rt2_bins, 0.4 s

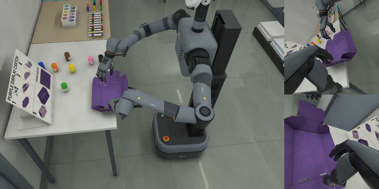R 579 5 896, -1 0 -100, 63 78 -1, 55, tips 17 11 124, 27 83 125, 6 83 125, -16 81 121. L 504 328 946, 5 -8 -100, -40 91 -9, 72, tips 17 -4 124, 28 -93 125, 6 -92 125, -17 -91 121. Base. Camera 453 1104 1989, -6 -65 -76, -100 7 2

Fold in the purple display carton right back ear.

0 135 111 128 126 128 74 128 128 135 128 128 121 128 128 123 129 128 124 128 148 55 128 131 130 103 62 128 136 127 128 125 127 128 126 128 128 128 128 128 128 128
